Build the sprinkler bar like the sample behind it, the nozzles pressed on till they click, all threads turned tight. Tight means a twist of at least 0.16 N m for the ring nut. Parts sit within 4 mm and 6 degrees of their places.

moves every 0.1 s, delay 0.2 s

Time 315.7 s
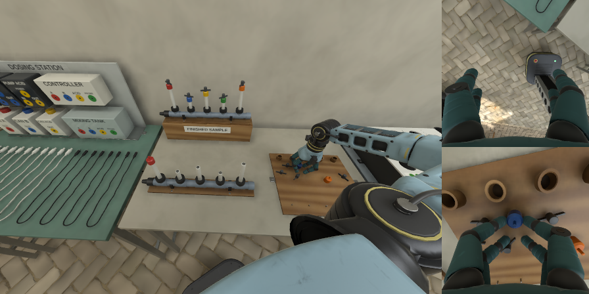C547 R591640348500600500598500479022t518480631i519518631m481516630r481484630e615553284 L385580244500600500587500548112t519566631i519434631m481434631r481566631e386553173 E471547

Rt500523490i500466481m500479487r500521487
Rt500522491i500467481m500480488
Rt500521491i500467482r500520488
Ri500468482m500481488
Rt500520492i500469483m500482489r500518489
Rt500519492i500470484m500483490r500518490
R500498499t500522491i500466481m500480488r500520488
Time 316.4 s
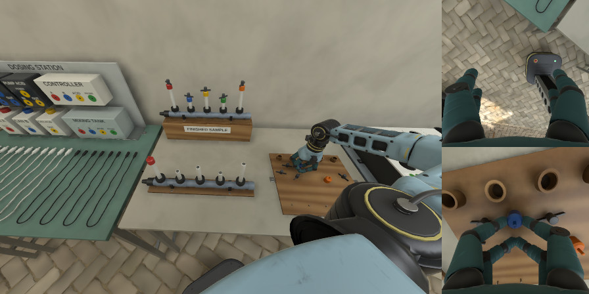C547 R591640348500600500598500479018t518482629i519516630m481505626r481495626e615553283 L385580244500600500587500548112t519566631i519434631m481434631r481566631e386553173 E471547

R500492499t500524489i500464478m500477485r500523485
R499483499i500463477m500476484r500524484
R493465499
R483449498500501500500e503500490
R465442499e501502498
R448444500
